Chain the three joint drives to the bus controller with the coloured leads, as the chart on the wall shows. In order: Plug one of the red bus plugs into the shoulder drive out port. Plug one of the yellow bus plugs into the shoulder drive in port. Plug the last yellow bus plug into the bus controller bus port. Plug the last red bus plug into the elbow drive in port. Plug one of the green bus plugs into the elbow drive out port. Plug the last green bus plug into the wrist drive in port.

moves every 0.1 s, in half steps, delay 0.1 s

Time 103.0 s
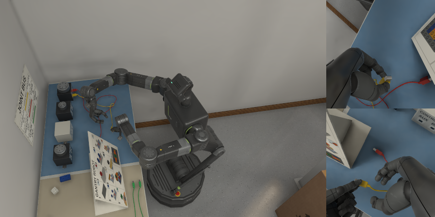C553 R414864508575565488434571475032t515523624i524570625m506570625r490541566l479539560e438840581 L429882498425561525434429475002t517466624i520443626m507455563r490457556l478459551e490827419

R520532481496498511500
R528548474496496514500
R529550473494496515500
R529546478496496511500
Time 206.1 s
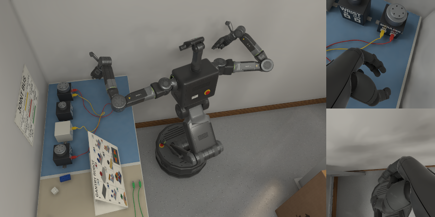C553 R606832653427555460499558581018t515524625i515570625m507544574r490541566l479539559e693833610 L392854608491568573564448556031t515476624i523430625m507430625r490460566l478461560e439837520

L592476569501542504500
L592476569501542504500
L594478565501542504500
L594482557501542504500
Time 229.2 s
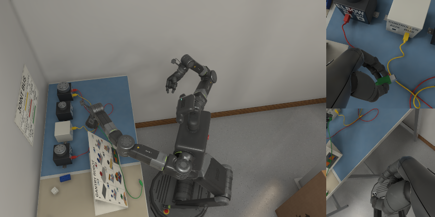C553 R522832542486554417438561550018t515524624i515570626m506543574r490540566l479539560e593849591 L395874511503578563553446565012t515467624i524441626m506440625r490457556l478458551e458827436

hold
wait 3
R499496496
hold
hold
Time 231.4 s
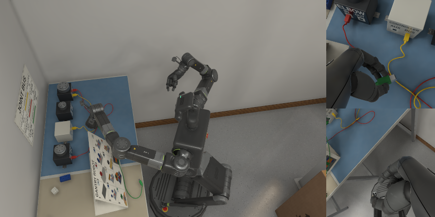C553 R522832547483554418440561552018t515524624i515570626m506543574r490540566l479539560e595848594 L395874511502578563553446565012t515467624i524441626m506440625r490457556l478458551e452825432

L501498460500496500500 B504494491
L501498457500496500500 B505493491
L501498455502496499500 B505492491
L500498456502496499500 B505492490
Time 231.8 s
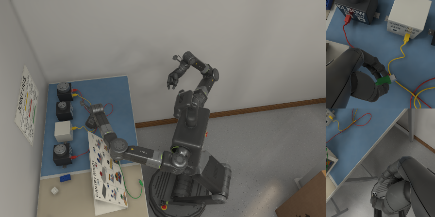C553 R524832551481554418441561553018t515524624i515570626m506543574r490540566l479539560e597848596 L395874510502578563553446566012t515467624i524441626m506440625r490457556l478458551e449825429

L501498455500496500500t503486495 B505492490
L502498449500496500500 B506491489
L501498445499494498500 B506490489
L501498445499494498500 B506490488
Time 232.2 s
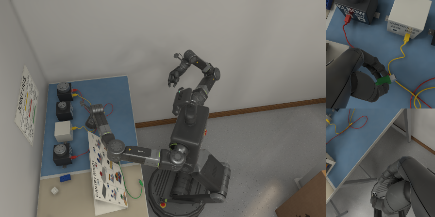C553 R525832556479554419443561555018t515524624i515570626m506543574r490540566l479539560e600848599 L395874510502578563553446565011t516466624i524441626m506440625r490457556l478458551e445824427

L499498443500494500500 B507490487
L500498440500496500500 B507490487
L500500438500494500500 B507489487
L501500436500494500500 B507489486
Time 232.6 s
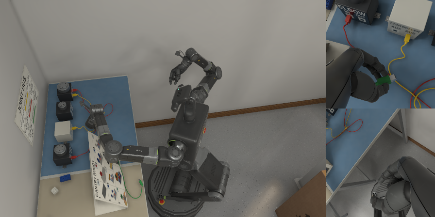C553 R527832562476554419445561557018t515524624i515570626m506543574r490540566l479539560e603849602 L394874510502578563553446566011t516466624i524441626m506440625r490457556l478458551e442824425

L501498436500494500500 B507488486
L502498433500494500500 B508488485
L502498431499494498500 B508488485
L499500430499494498500 B508488485
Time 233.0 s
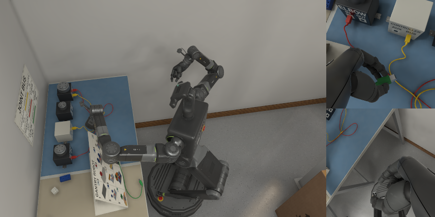C553 R529832568473554420447561559018t515524624i515570626m506543574r490540566l479539560e607849605 L394874509501578563552446566011t516466624i524441626m506440625r490457556l478458551e439824424

L498500426502494499500 B508487484
L501500426500492500500 B509487484
L502498428500492500500 B508487484
L501498423499492498500 B509486483
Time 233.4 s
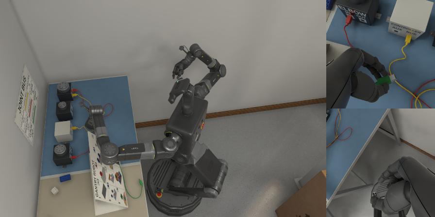C553 R532832575469554422450561562018t515524624i515570626m506543574r490540566l479539560e612849608 L394874509502578563552446566011t516466624i524441626m506440625r490457556l478458551e438824423

L503500422500494500500 B509486483
L501498423500494500500 B509486483
L500500422500492500500 B509486483
L501498421500492500500 B509485482
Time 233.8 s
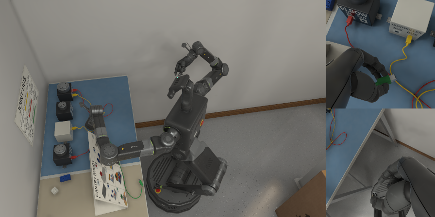C553 R535832583465554423453561564018t515524624i515570626m506543574r490540566l479539560e617849612 L394874508502578563552446566011t516466624i524441626m506440625r490457556l478458551e437826422

L501500421499492498500e529504434 B509485482
L500498419499492498500e534502438 B509485482
L502498418500492500500 B510485482
L502500418500492500500 B510485481
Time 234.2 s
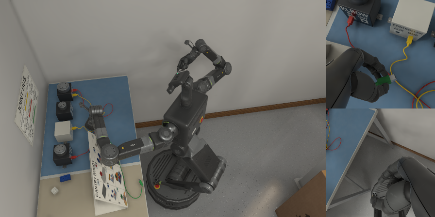C553 R540832590461554425457561567018t515524624i515570626m506543574r490540566l479539560e623848615 L394874507501578563552446566011t516466624i524441626m506440625r490457556l478458551e438827422

L500500416500492500500 B510485481
L500500419499492498500 B509485481
L502500418499492498500 B509485482
L502498418500492500500 B510485481
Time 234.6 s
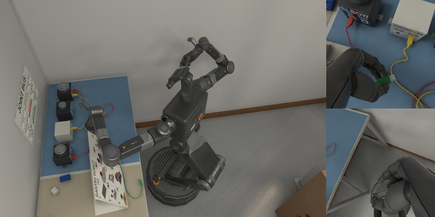C553 R544832598457554428460561569018t515524624i515570626m506543574r490540566l479539560e628849618 L394874507501578563552446566011t516466624i524441626m506440625r490457556l478458551e440829423

L502498415500492500500 B510484481
L500500419500492500500 B510484481
L500500416499492498500 B510484481
L500500416500492500500 B510485481
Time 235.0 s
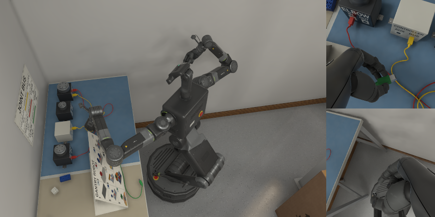C553 R550832605453554430464561571018t515524624i515570626m506543574r490540566l479539560e635849621 L394874506501578563552446566011t516466624i524441626m506440625r490457556l478458551e444833425

L502500418500492500500 B509485481
L502500418500492500500 B510485481
L502500418499492498500 B510485481
L501500421499492498500e549522462 B510485482
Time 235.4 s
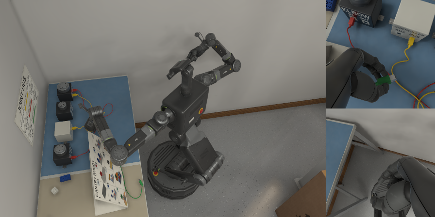C553 R555832612449554433468561573018t515524624i515570626m506543574r490540566l479539560e641849624 L394874506501578563552446566011t516466624i524441626m506440625r490457556l478458551e449837428

L500500422500492500500e549524465 B509485482
L501498421500492500500e551528465 B509484482
L503498422500492500500 B509485482
L501500421500492500500 B510485482
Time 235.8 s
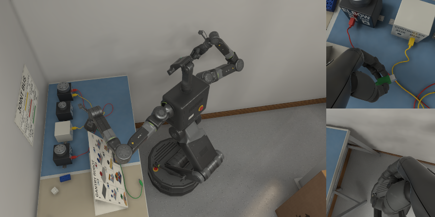C553 R561832619446554436472561575018t515524624i515570626m506543574r490540566l479539560e647849626 L393874505501578563552445566011t516466624i524441626m506440625r490457556l478458551e455841433

L500502422497492500500 B510486482
L501500423497492500500 B509486482
L501498423500492500500e545520476 B509486482
L502498425500492500500e546526477 B509486483
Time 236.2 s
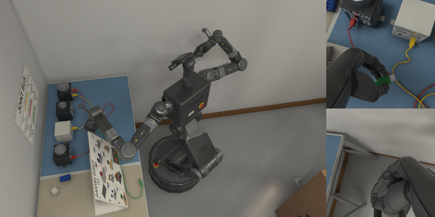C553 R567832626442554439476561576018t515524624i515570626m506543574r490540566l479539560e653848628 L393874505501578563552446566011t516466624i524441626m506440625r490457556l478458551e460845439

Re498502501 L501498426500492500500 B509486483
L501500429500492500500 B508486483
L502504431499492498500 B508486484
L502496433498492501500 B508487484
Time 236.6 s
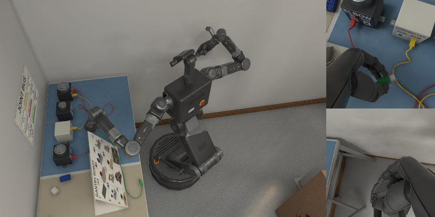C553 R573832631439554442480561577018t515524624i515570626m506543574r490540566l479539560e659849629 L393874504501577563551445566011t516466624i524441626m506440625r490457556l478458551e465850446

L502498433498492501500 B509487484
L500498435500494500500 B508488485
L500500435499494498500 B508488485
L501498436500494500500 B507488485
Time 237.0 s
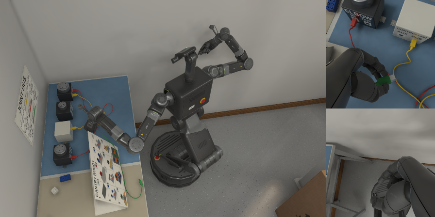C553 R579832637437554445484561578018t515524624i515570626m506543574r490540566l479539560e665849630 L393874504501578563551446566011t516466624i524441626m506440625r490457556l478458551e469852453

L501500439500494500500 B507488486
L504498442500494500500e528510490 B507489487
L504498445497494500500e520510493 B507490487
L501500445498494501500 B507490487
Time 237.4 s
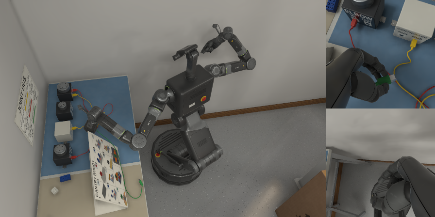C553 R585832641434554447487561579018t515524624i515570626m506543574r490540566l479539560e670849631 L393874503501577563551445566011t516466624i524441626m506440625r490457556l478458551e472852459

L499500449500494500500 B507490488
L500500448500494500500 B506490488
L503496453500494500500 B506490488
L503498453500494500500e516506494 B506491489
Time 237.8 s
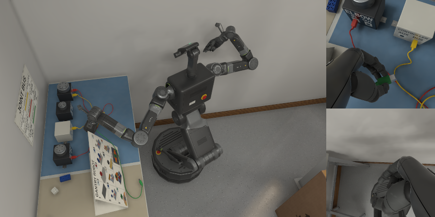C553 R589832644433554450490561579018t515524624i515570626m506543574r490540566l479539560e675849631 L393874503501578563551446567011t516466624i524441626m506440625r490457556l478458551e474853465

L503498456e515508496 B506492490
L499500459500496500500 B505492490
L499498462498496501500 B505492491
L500500463497496500500 B504493491
